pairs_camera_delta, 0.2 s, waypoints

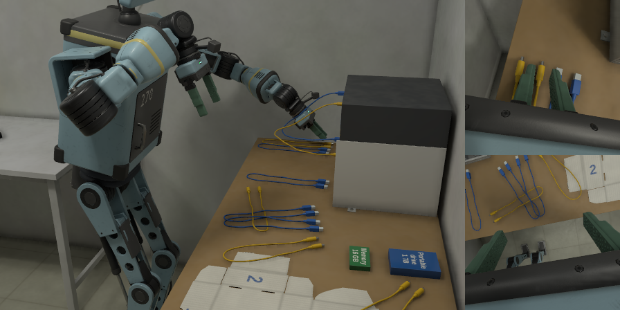R -60 -131 1388, 39 88 27, -24 38 -89, 110. L 343 -73 2049, 70 70 12, -23 38 -89, 22. Base. Camera 1632, -2 -92 -39

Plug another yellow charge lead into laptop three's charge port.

R: position x=+0 y=+0 z=+0 | L: position x=+9 y=+17 z=+4 | base forward=+0 left=+0 turn_left=+0.0
